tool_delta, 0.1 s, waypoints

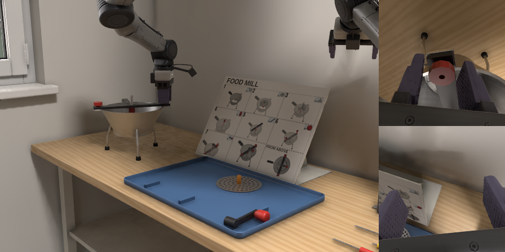R 441 70 1188, 28 70 66, 92 0 -38, 94. L -89 259 1544, 0 100 0, -10 0 -100, 42. Base. Camera 447, 0 23 97, 100 0 0

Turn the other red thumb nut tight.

R500500500500499500500 L500500499499500399500 B500500500
